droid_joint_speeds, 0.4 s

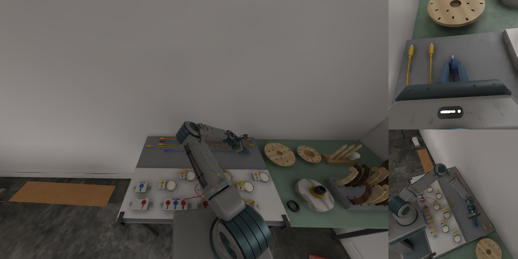R joints -26 80 -56 97 21 24 80, 552 -275 15, -6 -73 -68, -100 8 0, 21. Torso joints 569. Base. Camera 5 145 784, 72 -5 -69, -7 -100 0

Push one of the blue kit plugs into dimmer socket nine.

[0.00, 0.00, 0.00, 0.01, 0.00, -0.02, -0.01, 1.00, 0.000, 0.000, 0.000, 0.000]
